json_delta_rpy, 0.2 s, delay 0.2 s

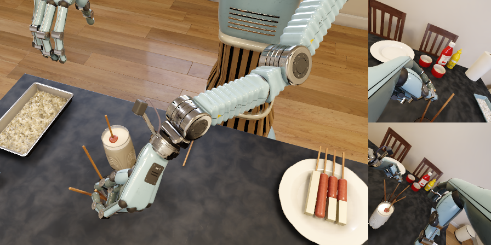R 497 -338 374, 0 0 -100, 100 0 0, 108, tips 16 23 126, 25 155 127, 7 155 127, -11 156 122, -28 156 103. L 753 -186 202, 2 -85 -52, -96 -16 24, 0, tips 17 -72 127, 19 -90 128, 7 -69 70, -10 -64 60, -21 -62 54. Camera 947 61 804, -57 -19 -80, -32 95 0

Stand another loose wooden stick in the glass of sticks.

{"left": {"grip": 0.09, "thumb": {"thumb_x": -0.1, "thumb_y": 2.8, "thumb_z": -2.4}, "index": {"index_x": -1.2, "index_y": -13.6, "index_z": -1.1}, "middle": {"middle_x": 0.1, "middle_y": 0.0, "middle_z": 7.2}, "ring": {"ring_x": -0.1, "ring_y": 0.6, "ring_z": 5.5}, "little": {"little_x": -0.1, "little_y": 0.8, "little_z": 4.9}}}
